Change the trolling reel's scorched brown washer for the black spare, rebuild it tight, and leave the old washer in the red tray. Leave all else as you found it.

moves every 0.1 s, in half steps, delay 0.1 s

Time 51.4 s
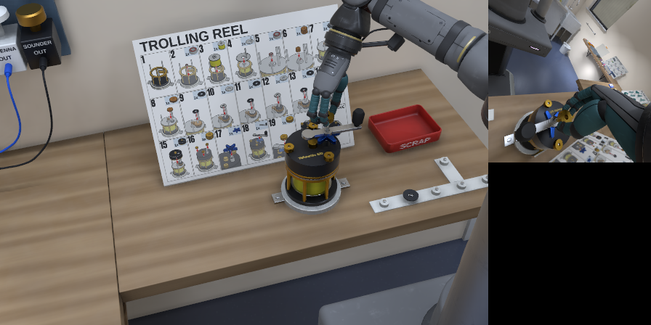C544 R529657441500600500434500425019t512524604i520556605m505556605e588622400

R454466475500522500500
R421480459500536500500
R397490447500548502500e511486492
R382496439500554502500e505480491
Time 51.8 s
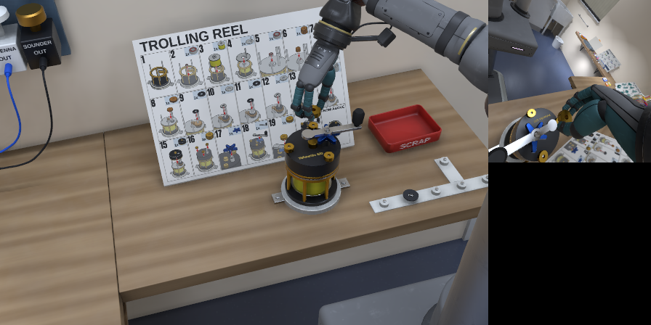C544 R518652435501600500422501437019t512524604i520556605m505556605e589618399

R377504438500556502500e497476492
R379520437498558502500
R384540441498558502500
R392562443498558502500
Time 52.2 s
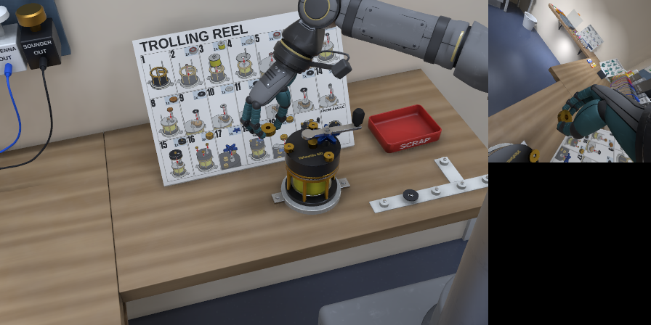C544 R497655425501600500406501466019t512524604i520556605m505556605e587614398

R399578448500558502500
R403588450500558502500
R405592450500558502500
R407592449500558502500e399438475
